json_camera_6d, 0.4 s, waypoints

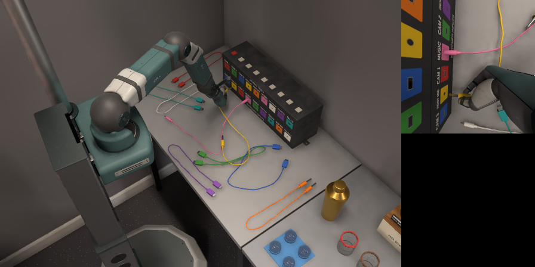R 110 -191 1987, 25 -44 86, 20 89 40, 3, tips 17 33 125, 16 58 126, 7 44 66. Base. Camera 1497, -6 -62 -78
{"arm": {"position": [0.110, -0.191, 1.987], "rotation": [0.947, -0.073, -0.313, 0.201, 0.894, 0.399], "gripper": 0.003, "thumb": [0.017, 0.033, 0.125], "index": [0.016, 0.058, 0.126], "middle": [0.007, 0.044, 0.066]}, "base": [0.000, 0.000, 0.000]}

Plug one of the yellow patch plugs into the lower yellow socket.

{"arm": {"position": [0.115, -0.193, 1.986], "rotation": [0.928, 0.012, -0.373, 0.192, 0.843, 0.503], "gripper": 0.000, "thumb": [0.016, 0.039, 0.123], "index": [0.017, 0.052, 0.124], "middle": [0.007, 0.044, 0.066]}, "base": [0.000, 0.000, 0.000]}
